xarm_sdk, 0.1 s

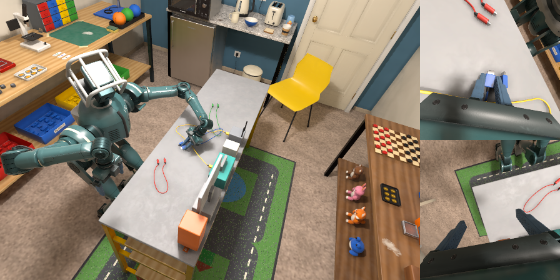R 339 -340 262, 0 0 -100, 0 100 0, 110. L 429 177 19, -46 -37 -81, -78 60 17, 21. Base. Camera 845 -765 1160, -19 67 -72, 92 38 11
right.set_servo_cartesian([338.9, -340.4, 261.8, 179.9, 0.0, 180.0])
right.set_gripper_position(850)
left.set_servo_cartesian([429.0, 176.8, 19.2, 168.0, -34.5, -120.6])
left.set_gripper_position(161)
base.move(0.0, 0.0, 0.0)

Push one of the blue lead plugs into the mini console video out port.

right.set_servo_cartesian([339.1, -340.3, 261.7, 180.0, 0.0, 180.0])
left.set_servo_cartesian([426.5, 179.3, 14.7, 177.0, -35.2, -125.8])
left.set_gripper_position(154)
